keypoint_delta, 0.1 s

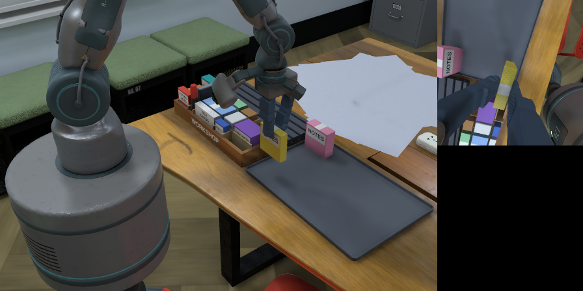R 104 646 966, 0 100 0, -83 0 -55, 20. Base. Camera 1556, -2 58 82, 100 3 0

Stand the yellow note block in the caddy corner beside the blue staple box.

R466485541492500497500499502 B500500500
